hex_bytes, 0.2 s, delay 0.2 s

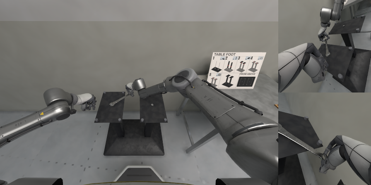R -81 695 607, -3 100 4, -61 -5 79, 11, tips 17 31 121, 18 67 124, 7 48 68, -11 47 60. L -298 567 370, 0 100 0, -57 0 -82, 0, tips 22 -47 87, 19 -51 134, 6 -47 80, -11 -43 72. Base. Head 0 48. Camera 1404, 0 75 67, 100 0 0

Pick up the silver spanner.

7FF803806800800800DD87F67DC8017F981E7FE800800800800800800800800800800800800FFF800800800800800800800800800800800800800800800800800
